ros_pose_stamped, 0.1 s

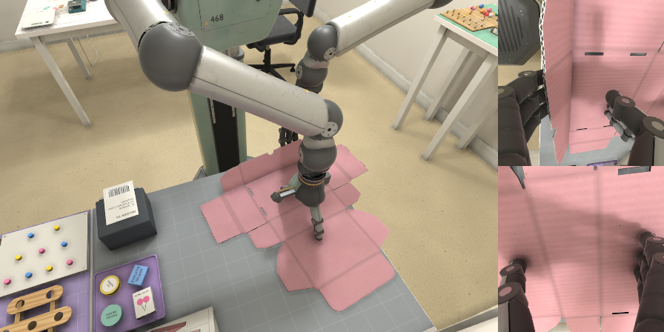R 549 -21 17, -1 -1 -100, -100 0 1, 126, tips 0 -77 144, 23 74 147, 0 74 146, -23 75 146. L 390 62 62, 19 -17 -97, 98 3 19, 62, tips 0 39 145, 23 -39 147, 0 -41 147, -23 -42 147. Base. Camera 847 -313 686, -58 27 -77, 45 89 -2
right_pose: {position: {x: 0.5488, y: -0.0214, z: 0.0168}, orientation: {x: 0.707, y: -0.707, z: 0.001, w: 0.006}}
right_gripper: {position: 0.1261}
right_thumb: {thumb_x: 0.0000, thumb_y: -0.0771, thumb_z: 0.1443}
right_index: {index_x: 0.0230, index_y: 0.0742, index_z: 0.1466}
right_middle: {middle_x: 0.0000, middle_y: 0.0743, middle_z: 0.1464}
right_ring: {ring_x: -0.0230, ring_y: 0.0746, ring_z: 0.1463}
left_pose: {position: {x: 0.3896, y: 0.0625, z: 0.0620}, orientation: {x: 0.696, y: 0.706, z: 0.007, w: 0.127}}
left_gripper: {position: 0.0622}
left_thumb: {thumb_x: 0.0000, thumb_y: 0.0394, thumb_z: 0.1447}
left_index: {index_x: 0.0230, index_y: -0.0394, index_z: 0.1465}
left_middle: {middle_x: 0.0000, middle_y: -0.0406, middle_z: 0.1466}
left_ring: {ring_x: -0.0230, ring_y: -0.0416, ring_z: 0.1468}
base: {forward: 0.0000, left: 0.0000, turn_left: 0.000}

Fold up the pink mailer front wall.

right_pose: {position: {x: 0.5470, y: -0.0204, z: 0.0069}, orientation: {x: 0.707, y: -0.707, z: 0.003, w: 0.003}}
right_gripper: {position: 0.1191}
right_thumb: {thumb_x: 0.0000, thumb_y: -0.0665, thumb_z: 0.1483}
right_index: {index_x: 0.0230, index_y: 0.0694, index_z: 0.1485}
right_middle: {middle_x: 0.0000, middle_y: 0.0682, middle_z: 0.1485}
right_ring: {ring_x: -0.0230, ring_y: 0.0670, ring_z: 0.1491}
left_pose: {position: {x: 0.4192, y: 0.0628, z: 0.0697}, orientation: {x: 0.696, y: 0.709, z: -0.013, w: 0.111}}
left_gripper: {position: 0.0570}
left_thumb: {thumb_x: 0.0000, thumb_y: 0.0401, thumb_z: 0.1445}
left_index: {index_x: 0.0230, index_y: -0.0381, index_z: 0.1461}
left_middle: {middle_x: 0.0000, middle_y: -0.0355, middle_z: 0.1466}
left_ring: {ring_x: -0.0230, ring_y: -0.0332, ring_z: 0.1462}
